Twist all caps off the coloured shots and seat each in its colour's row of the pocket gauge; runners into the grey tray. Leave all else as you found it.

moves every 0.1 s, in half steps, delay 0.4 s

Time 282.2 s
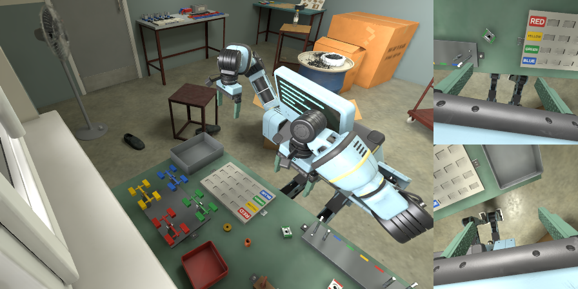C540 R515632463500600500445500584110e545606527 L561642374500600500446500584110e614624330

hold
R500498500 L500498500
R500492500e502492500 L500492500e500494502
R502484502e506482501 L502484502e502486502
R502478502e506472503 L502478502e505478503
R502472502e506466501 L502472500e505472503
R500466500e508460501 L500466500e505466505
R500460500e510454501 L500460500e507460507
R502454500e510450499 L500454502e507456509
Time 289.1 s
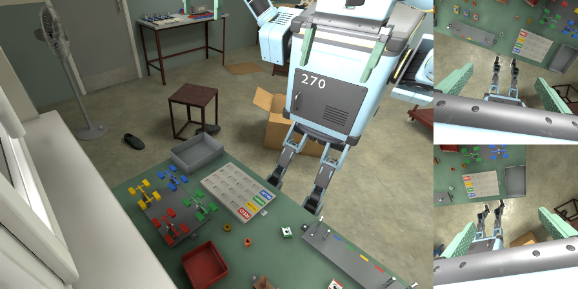C540 R490538436500600501424500565110e513507505 L559548364500600500424500565110e628529359

B519467551
B518470547
B517473543
B515476538
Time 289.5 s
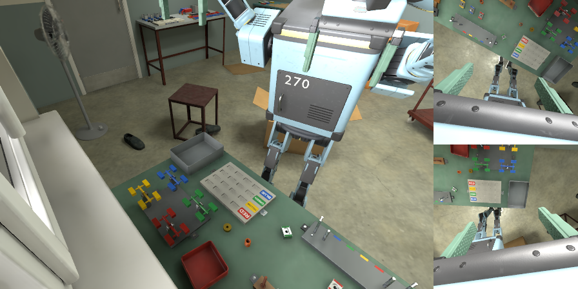C540 R479538417500600501414500551110e490507489 L560548357500600500414500551110e628529365

B512479533
B509482527
B507486520
B505491513
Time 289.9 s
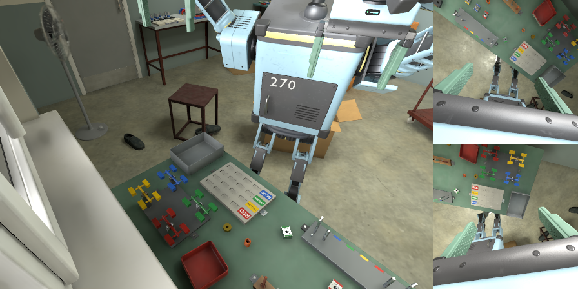C540 R472538400500600501408500538110e473507472 L561548352500600500408500538110e628529370

B502496506
hold
hold
hold
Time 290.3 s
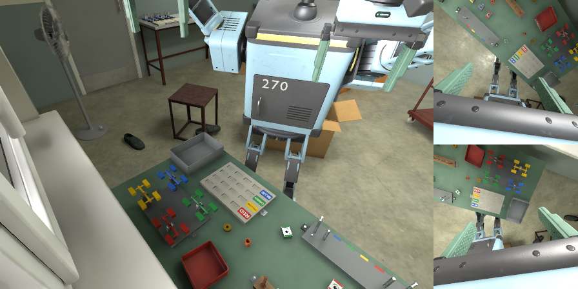C540 R470538390500600501405500530110e464507462 L562548350500600500405500531110e627529373

hold
hold
hold
hold
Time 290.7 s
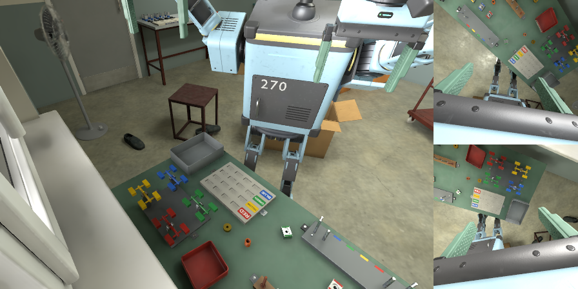C540 R470538388500600500404500529110e463507461 L562548349500600500404500530110e627529373

hold
L500500500
R494500503500502500500
R489500506500504500500
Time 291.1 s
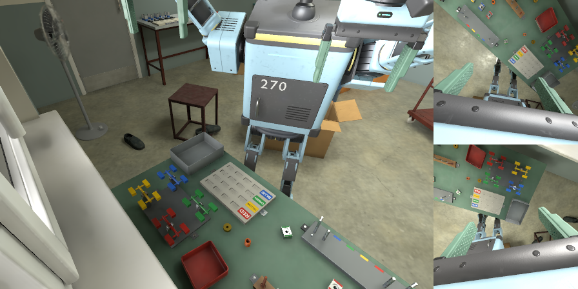C540 R470538388500600500404500529110e463507461 L562548349500600500404500530110e627529373

R484498512498506502500
R478498517498508502500
R473498522496512503500e496496527
R467500525496514503500e494496533
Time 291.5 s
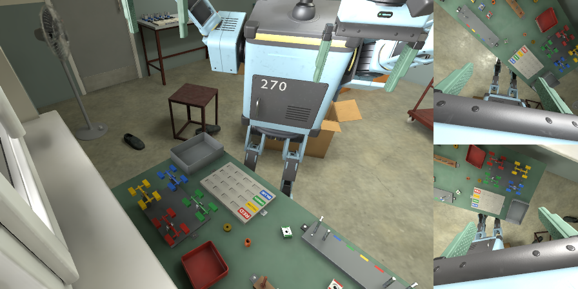C540 R469538389500600500405500530110e463507461 L562548349500600500404500530110e627529373

R464500529496516503500e491498538
R459500536496518503500e488500542
R453504541496520501500e486504546
R450506545496520501500e486506548
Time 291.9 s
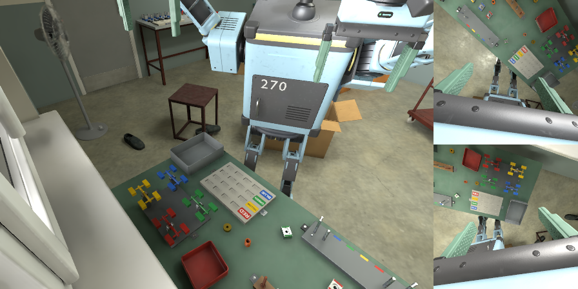C540 R465537392498600499407499536110e462507465 L562548349500600500404500530110e627529373

R448510550496522501500e485510553
R449514551496524499500e484512557
R449520555495524497500e482516559
R451526557495524497500e482522561
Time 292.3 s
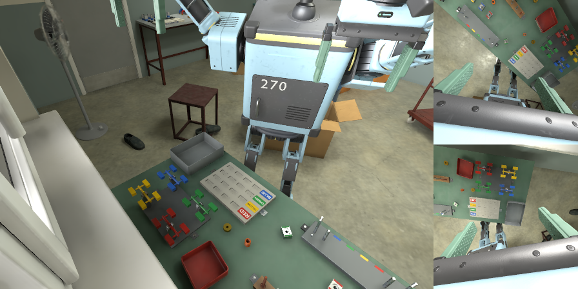C540 R456538399497600496412499548110e459508474 L562548349500600500404500530110e627529373

R453536557497524494500e482528561
R457542556497524492500e480534561
R461548556495524493500e480538561
R467558553497522490500e480544557
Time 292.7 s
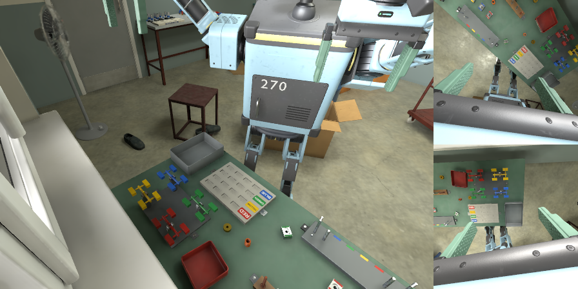C540 R445541411497600493422502562110e455510487 L562548349500600500404500530110e627529373

R476562548496520486500e477550554
R485568540496518486500e477554550
R492574531498514486500e477558541
R497574523498510486500
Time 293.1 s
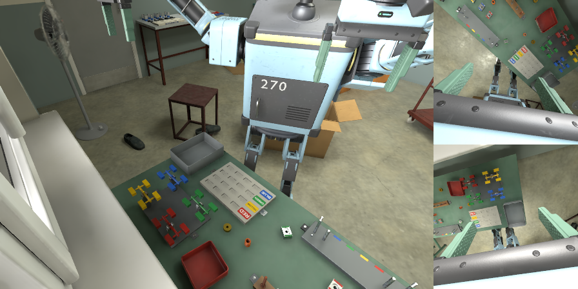C540 R436550423501600490435508575110e451518500 L562548349500600500404500530110e627529373

R496572517496506488500
R493566511493502493500e481564527
R488564504494500497500e480566519
R487562496494496499500e481560511
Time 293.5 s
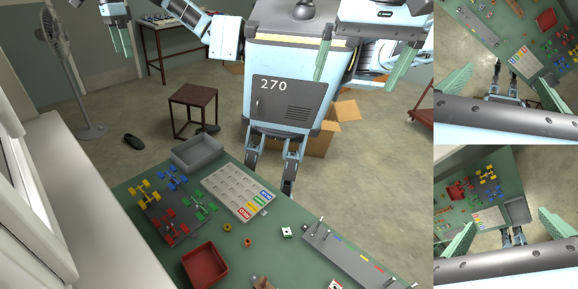C540 R432565432510599487446516583110e446530511 L562548349500600500404500530110e627529373

R490562489492494501500e482558504
R496564482494494501500e481558497
R501570476498494498500e480556485
R506572471501498496500e481550480
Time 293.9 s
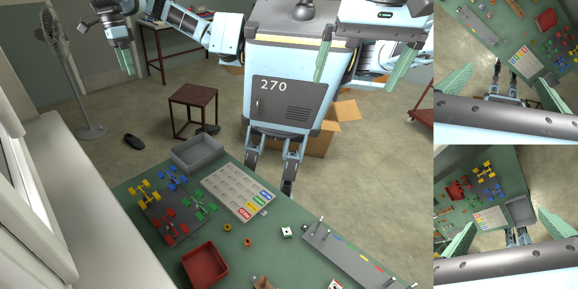C540 R431580434515597482450523583110e442543516 L562548349500600500404500530110e627529373

R514572470503500495500e483546476
R518570469505502495500e482546468
R522566469505500495500e483540466
R524562466506498497500e485530464
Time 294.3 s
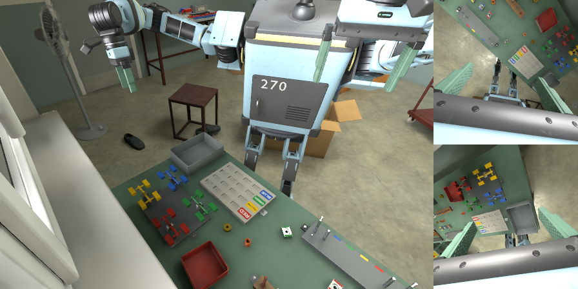C540 R430594430517596479446527580110e438556516 L562548349500600500404500530110e627529373

R526562468508498499500e485526462
R526554468506498501500e491522461
R528550468506496501500e491520461
R528546470506496503500e488518459
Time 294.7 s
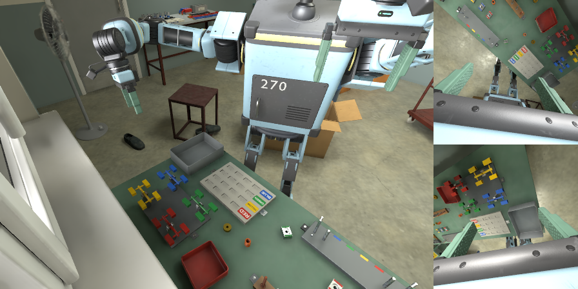C540 R433609423520596481447527580110e434565509 L562547349500600500404500530110e627529373

R524542472507496505500e491512461
R523538475505494505500e493504463
R521532477505494507500e495500462
R520530481505494509500e495498464
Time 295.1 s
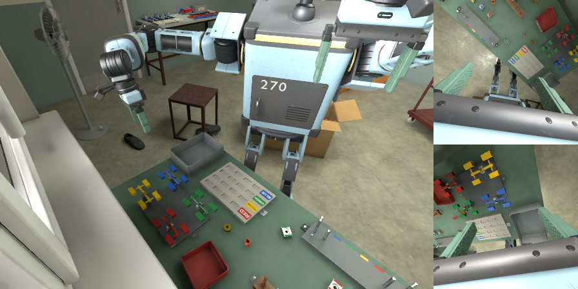C540 R439621416521597487445522581110e431571501 L562548349500600500404500529110e627529373

R518528483505494507500e497498464
R512522484505496507500e498496468
R510520486503496510500e498492474
R509518489503496510500e499492476
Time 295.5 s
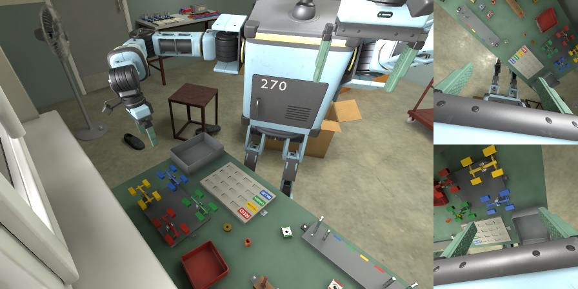C540 R444629410517598492441516579110e430572492 L562548349500600500404500530110e627529373

R507514491503496508500e499492480
R505512491503496508500e500492482
R503510494503496508500e500492484
R501508494503496508500e500490484
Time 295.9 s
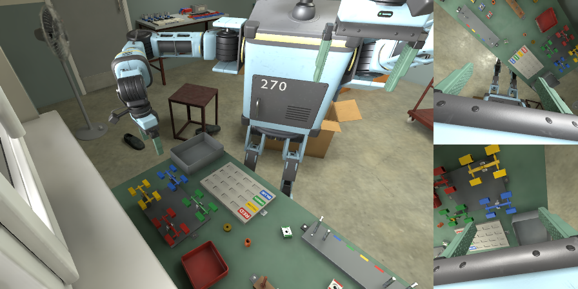C540 R448635407510599496437509577110e429571485 L562548349500600500404500530110e627529373

R501508496e500492488
R501504496501498504500e501494492
R500502498501500504500e501494492
R500504500501500504500
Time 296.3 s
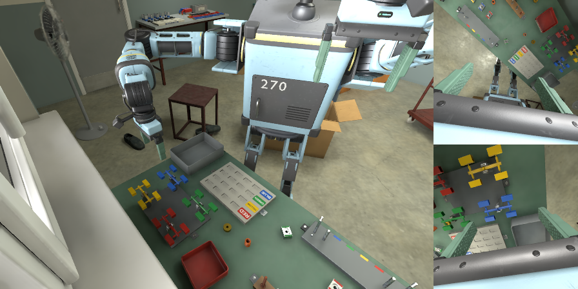C540 R449638405504600499435504576110e429569480 L562548349500600500404500530110e627529373

hold
hold
hold
hold
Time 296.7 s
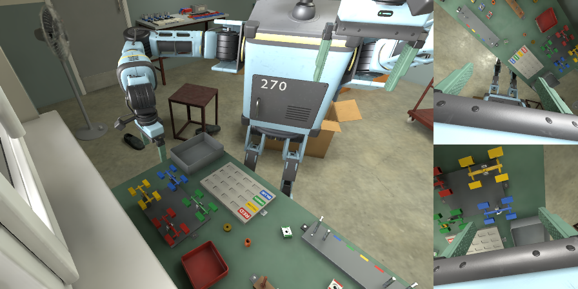C540 R449639404501600500434501575110e429568478 L562548349500600500404500530110e627529373

R508508483
R515516462
R527526434
R534534413502500500460
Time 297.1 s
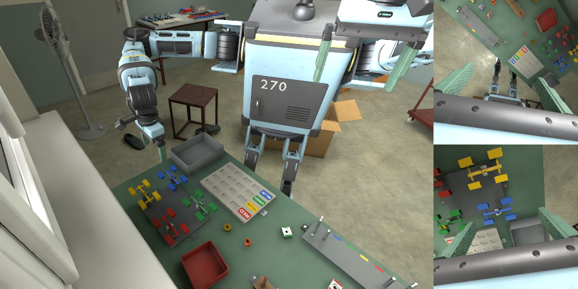C540 R449639404500600500433500575110e429568478 L562548349500600500404500530110e627529373

R539538402500500500460
R541538402500500500460e538508392
R541538403500500500460e544512395
R540540406498500500474e549520404
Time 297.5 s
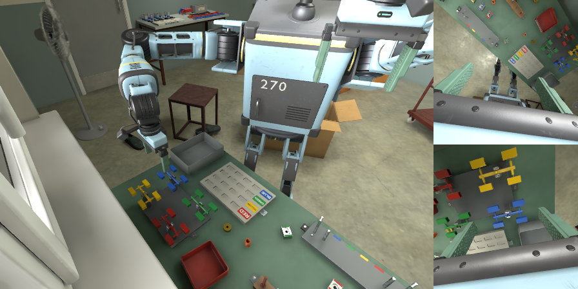C540 R453643394500600500433500575109e430568468 L562548349500600500404500530110e627529373

R530550427
R519550449
R509546479
R501530494
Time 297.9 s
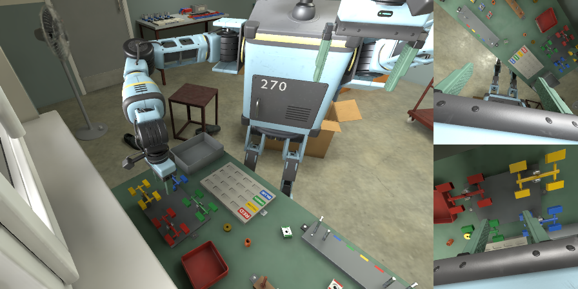C540 R462652373500600501434499575052e438570444 L562548349500600500404500530110e627529373

R498514500
hold
hold
hold
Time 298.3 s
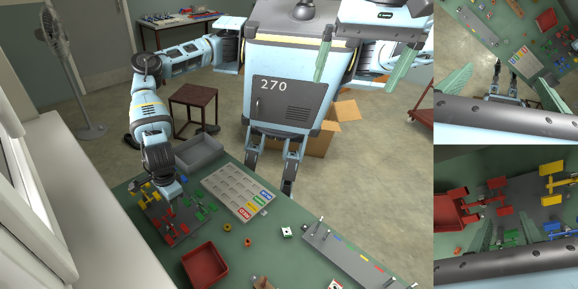C540 R466662364500600501434500575047e446576432 L562548349500600500404500530110e627529373

R498510498500498500500
R500522498
R500528500500498500500
R500526500500496500500
R502520498
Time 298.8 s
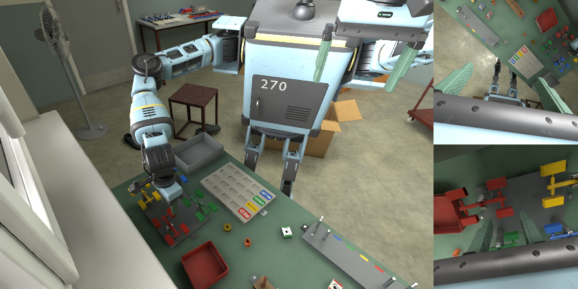C540 R466663364500600500433500575047e446577432 L562548349500600500404500530110e627529373

R502512498
hold
hold
R500500500500500500460
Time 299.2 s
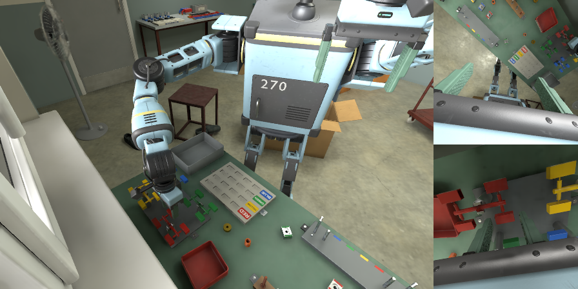C540 R465669364500600500432500573047e447580431 L562548349500600500404500530110e627529373

R500500500500500500460
R500500500500500500460
R500500500500500500490
R500500500500498500490
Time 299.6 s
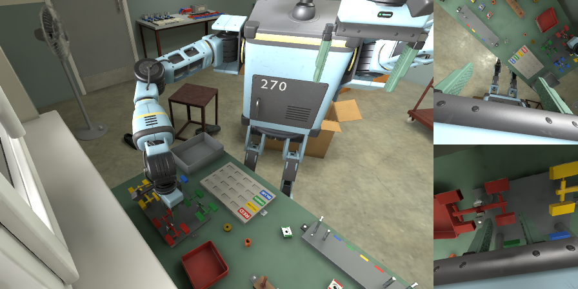C540 R466670363500600500432500573047e448581431 L562548349500600500404500530110e627529373

R500500500500478500490
R500500500500456500500e502496498
R502500502502444500500
R506500501502444498500
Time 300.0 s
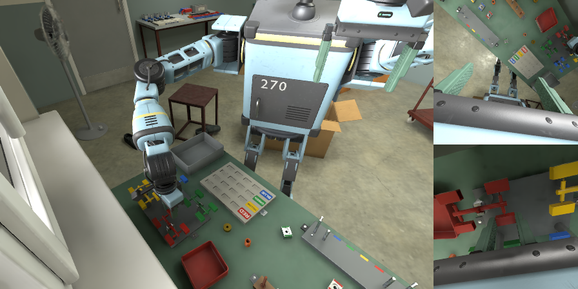C540 R466670363500600500431500573033e448581431 L562548349500600500404500530110e627529373

R500500500500466500500
hold
R500500500
hold
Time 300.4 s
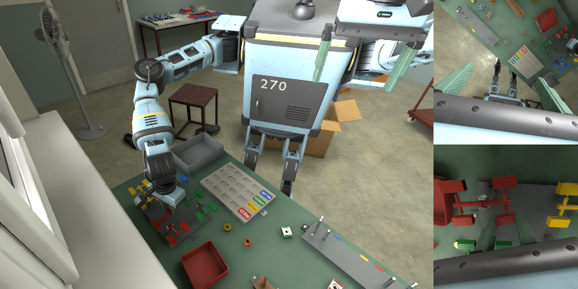C540 R465670363500600501412500548033e448581430 L562548349500600500404500530110e627529373

hold
R505490503500504500500
R510478511500508500500
R520468528500512500500
R531466546500516500500e476470528
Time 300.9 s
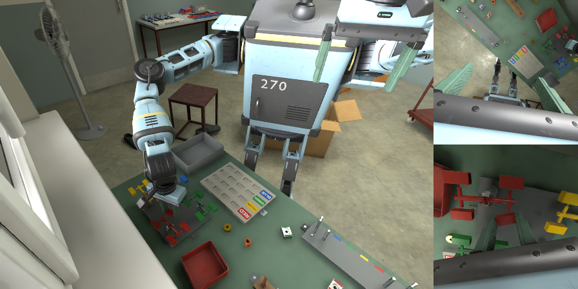C540 R466670363500600500408500539033e448581431 L562548349500600500404500530110e627529373

R543476567500522500500e473472536
R554492583502524498500e471484542
R557500591502524498500e475492542
R557504593502524500500e479498537
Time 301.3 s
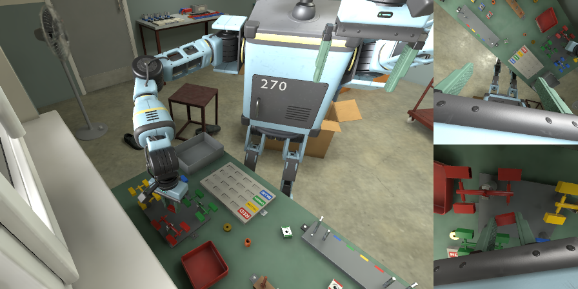C540 R468666366500600500410500544033e446579433 L562548349500600500404500530110e627529373

R557512591500524500500e484506530
R557528589500522500500e489518522
R554544581500518500500e496528513
R547556574502516500500e501536504
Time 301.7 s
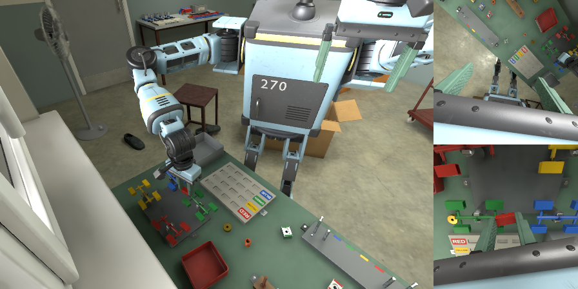C540 R478663383500600500419500558033e440575442 L562548349500600500404500530110e627529373

R534560556e506538497
R521560535e507536495
R510546515e507526495
R503532506e505516495
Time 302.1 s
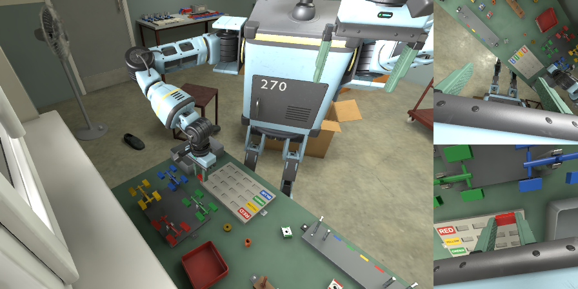C540 R490668402500600500429500570033e438578446 L562548349500600500404500530110e627529373

hold
R500502498
hold
hold
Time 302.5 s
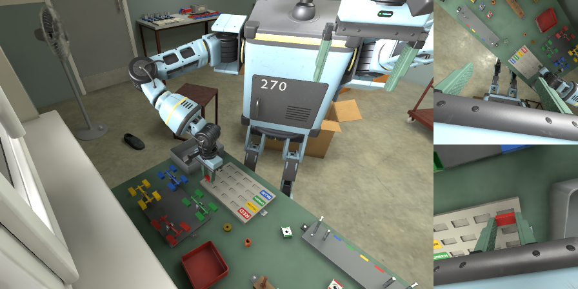C540 R496680411500600501432499573033e439585445 L562548349500600500404500530110e627529373

R502504502
R505508503
R502510502
R500508500
R500508498
